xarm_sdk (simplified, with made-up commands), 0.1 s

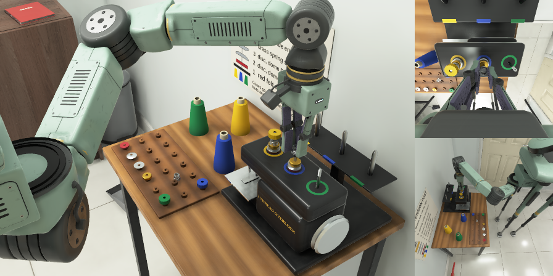R 699 -19 202, 0 0 -100, -2 -100 0, 15. Base. Camera 220 -506 715, 40 70 -59, 85 -52 -3
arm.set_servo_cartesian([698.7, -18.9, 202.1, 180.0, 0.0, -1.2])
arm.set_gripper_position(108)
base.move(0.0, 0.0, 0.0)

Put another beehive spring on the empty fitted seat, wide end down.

arm.set_servo_cartesian([698.7, -18.9, 187.5, 180.0, 0.0, -1.3])
arm.set_gripper_position(82)
base.move(0.0, 0.1, 0.0)
